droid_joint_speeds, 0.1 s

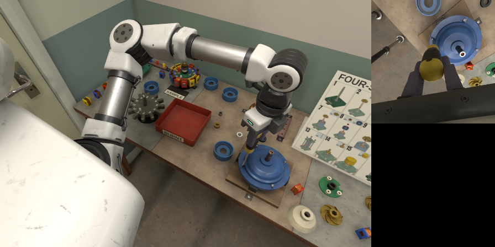R joints -25 116 76 110 61 93 -154, 580 -253 1029, -1 0 -100, 91 -42 -1, 30. Torso joints 572. Base. Camera 199 -266 1499, 54 34 -77, 53 -85 -1

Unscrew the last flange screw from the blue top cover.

[0.14, -0.43, -0.24, -0.01, 0.30, 0.39, 1.70, 0.82, 0.006, 0.000, 0.000, 0.00]
